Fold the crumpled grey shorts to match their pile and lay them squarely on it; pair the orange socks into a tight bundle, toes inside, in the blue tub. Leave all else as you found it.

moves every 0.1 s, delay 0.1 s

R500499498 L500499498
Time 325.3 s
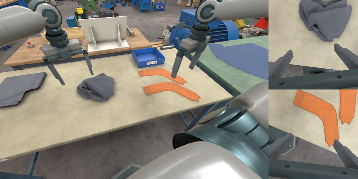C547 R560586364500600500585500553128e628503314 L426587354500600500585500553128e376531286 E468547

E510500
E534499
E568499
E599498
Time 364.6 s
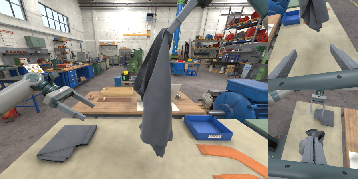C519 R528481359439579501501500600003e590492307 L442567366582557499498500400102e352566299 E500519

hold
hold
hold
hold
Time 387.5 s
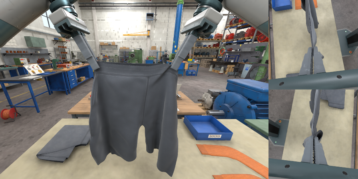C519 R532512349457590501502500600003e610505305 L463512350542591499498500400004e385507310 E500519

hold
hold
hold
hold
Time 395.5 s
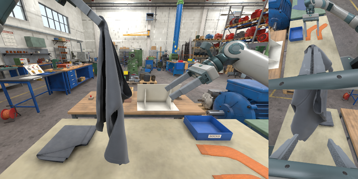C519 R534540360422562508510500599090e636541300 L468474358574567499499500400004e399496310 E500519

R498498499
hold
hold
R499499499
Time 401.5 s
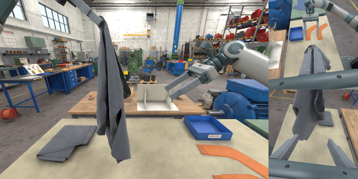C519 R534540360422562508510500599090e636541300 L468474358574567499499500400004e399496310 E500519

hold
hold
hold
hold
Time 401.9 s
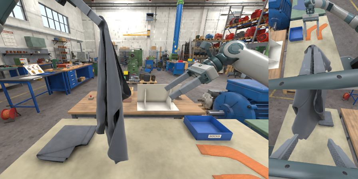C519 R534540360422562508510500599090e636541300 L468474358574567499499500400004e399496310 E500519

hold
hold
hold
hold
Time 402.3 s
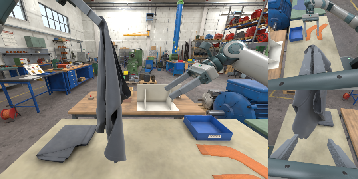C519 R534540360422562508510500599090e636541300 L468474358574567499499500400004e399496310 E500519

hold
hold
hold
hold
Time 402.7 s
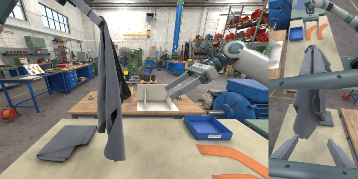C519 R534540360422562508510500599090e636541300 L468474358574567499499500400004e399496310 E500519

hold
hold
hold
hold
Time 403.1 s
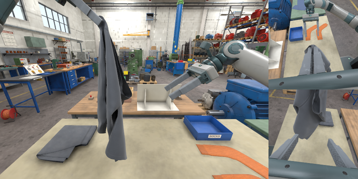C519 R534540360422562508510500599090e636541300 L468474358574567499499500400004e399496310 E500519

hold
hold
hold
hold
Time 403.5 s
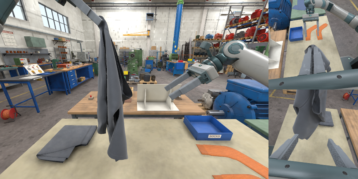C519 R534540360422562508510500599090e636541300 L468474358574567499499500400004e399496310 E500519

hold
hold
hold
hold
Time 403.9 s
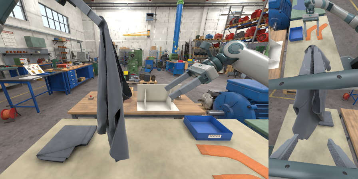C519 R534540360422562508510500599090e636541300 L468474358574567499499500400004e399496310 E500519

hold
hold
hold
hold
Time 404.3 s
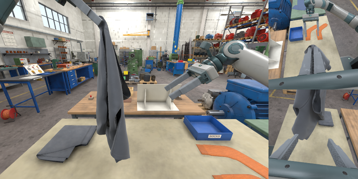C519 R534540360422562508510500599090e636541300 L468474358574567499499500400004e399496310 E500519

hold
hold
hold
R482500504500499501497
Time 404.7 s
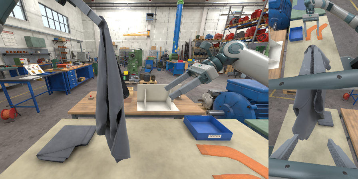C519 R534540360422562508510500599090e636541300 L468474358574567499499500400004e399496310 E500519

R466501509500498503493
R453502513500497504500
R450503515500497504497e471500528
R451504513500497504500
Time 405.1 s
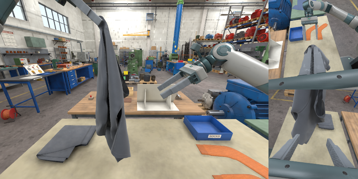C519 R520541365419559505507500600080e629541307 L468474358574567499499500400004e400496310 E500519

R454504512501497504497
R456505509501497504500
R459506507501497504497
R461506505500498504500
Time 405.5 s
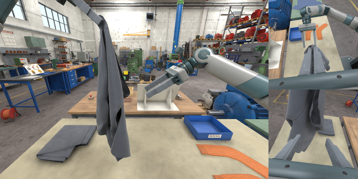C519 R506542368417555502503500600074e621542315 L468474358574567499499500400004e400496310 E500519

R464507503500498504500
R466508501e480505515
R469510500501499502497e482503513
R471512499
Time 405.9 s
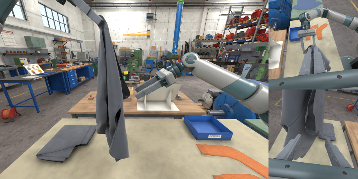C519 R496545369415553501501500600071e614544320 L468474358574567499499500400004e400496309 E500519

R473513499
R476514498500500500500
R479514499
R486510499
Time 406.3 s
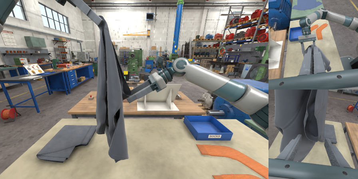C519 R488550369415553501501500600071e610545323 L468474358574567499499500400004e399496310 E500519

hold
R497501498
hold
hold
hold
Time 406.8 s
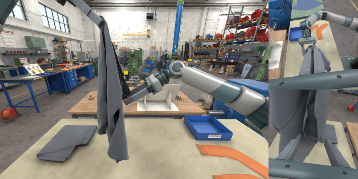C519 R486552369415553501501500600071e609546324 L468474358574567499499500400004e399496310 E500519

hold
hold
hold
hold
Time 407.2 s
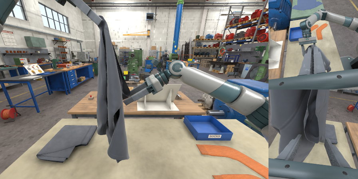C519 R486552369415553501501500600071e609546324 L468474358574567499499500400004e399496310 E500519

hold
hold
hold
hold
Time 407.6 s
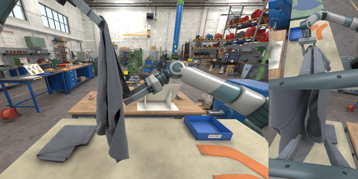C519 R486552369415553501501500600071e609546324 L468474358574567499499500400004e399496310 E500519

hold
hold
hold
hold
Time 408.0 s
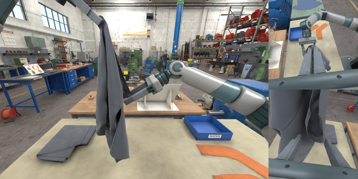C519 R486552369415553501501500600071e609546324 L468474358574567499499500400004e399496310 E500519

hold
hold
hold
hold
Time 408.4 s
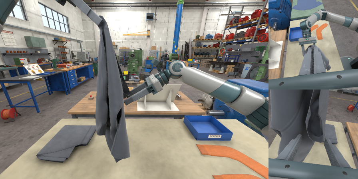C519 R486552369415553501501500600071e609546324 L468474358574567499499500400004e399496310 E500519

hold
hold
hold
hold
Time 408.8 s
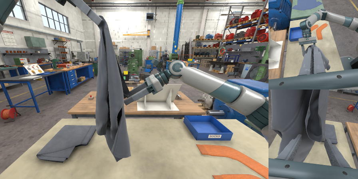C519 R486552369415553501501500600071e609546324 L468474358574567499499500400004e399496310 E500519

hold
hold
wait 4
R500499499500500500486
R499498499500500500474
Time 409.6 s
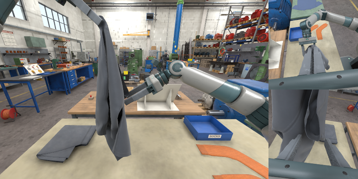C519 R486552369415553501501500600045e609546324 L468474358574567499499500400004e399496310 E500519

hold
R499497498
hold
R499498498500500500485
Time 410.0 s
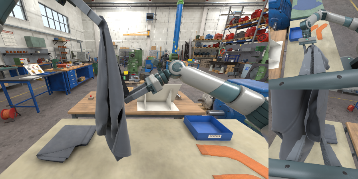C519 R486551369415553501501500600045e609546324 L468474358574567499499500400004e399496310 E500519

hold
R500499499
hold
R500499499500500500490
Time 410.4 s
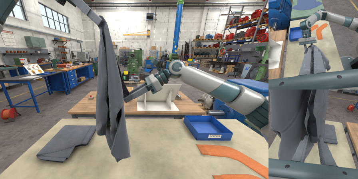C519 R486551369415553501501500600030e609546324 L468474358574567499499500400004e399496310 E500519

R500499499500500500490
R500499498500500500495
hold
hold
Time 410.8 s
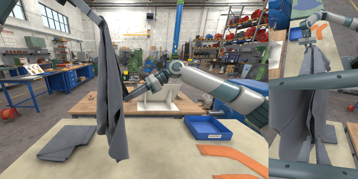C519 R486551369415553501501500600015e609546324 L468474358574567499499500400004e399496310 E500519

hold
hold
hold
hold
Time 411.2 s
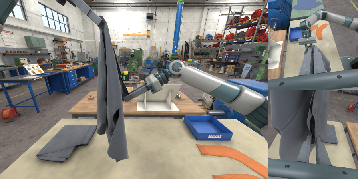C519 R486551369415553501501500600015e609546324 L468474358574567499499500400004e399496310 E500519

hold
hold
hold
hold
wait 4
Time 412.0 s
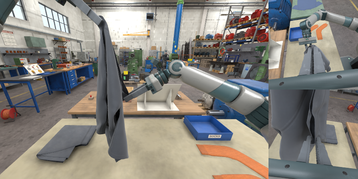C519 R486551369415553501501500600015e609546324 L468474358574567499499500400004e399496310 E500519

hold
hold
hold
hold
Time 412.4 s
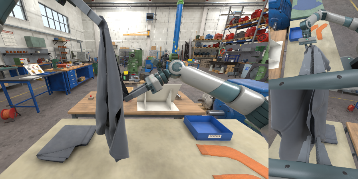C519 R486551369415553501501500600015e609546324 L468474358574567499499500400004e399496310 E500519

hold
hold
hold
hold
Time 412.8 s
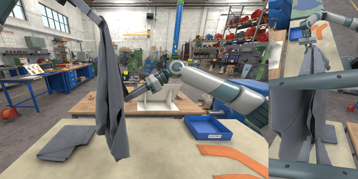C519 R486551369415553501501500600015e609546324 L468474358574567499499500400004e399496310 E500519

hold
hold
hold
hold
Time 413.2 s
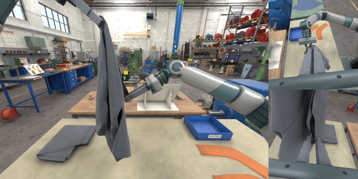C519 R486551369415553501501500600015e609546324 L468474358574567499499500400004e399496310 E500519

hold
hold
hold
hold
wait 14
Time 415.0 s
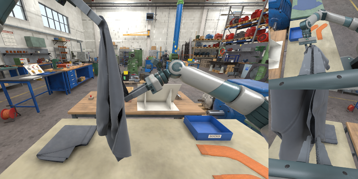C519 R486551369415553501501500600015e609546324 L468474358574567499499500400004e399496310 E500519

hold
hold
hold
R500499499501500500492
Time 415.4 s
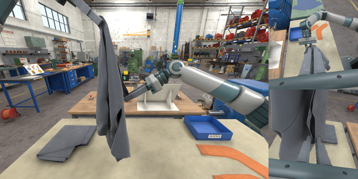C519 R486551369415553501501500600015e609546324 L468474358574567499499500400004e399496310 E500519

R500499499501500500492
hold
R501499499500500500500
hold
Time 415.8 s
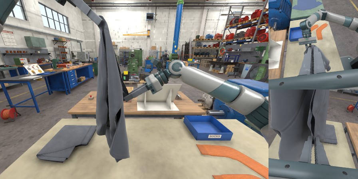C519 R486551369415553501501500600009e609546324 L468474358574567499499500400004e399496310 E500519

hold
R500499498
hold
hold
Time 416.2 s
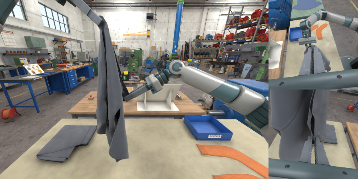C519 R486551369415553501501500600009e609546324 L468474358574567499499500400004e399496310 E500519

hold
hold
hold
hold
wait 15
